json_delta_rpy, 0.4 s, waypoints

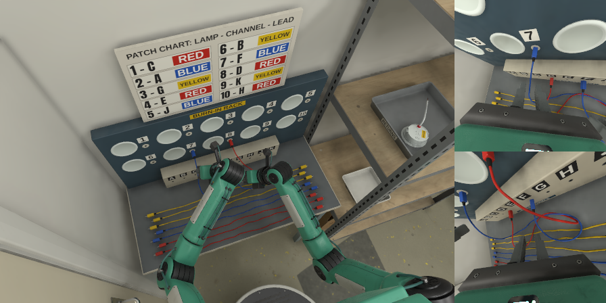R 656 -10 890, 40 52 -76, -1 -82 -57, 20. L 705 135 974, 52 36 -78, 1 -91 -42, 20. Base. Camera 211 208 2031, 45 -16 -88, -32 -95 1

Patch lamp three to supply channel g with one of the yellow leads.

{"right": {"position": {"x": -43.8, "y": -31.1, "z": 18.4}, "rotation": {"roll": -4.7, "pitch": 1.8, "yaw": -10.4}}, "left": {"position": {"x": -52.1, "y": 25.7, "z": -11.8}, "rotation": {"roll": -1.9, "pitch": -6.1, "yaw": 7.7}}}
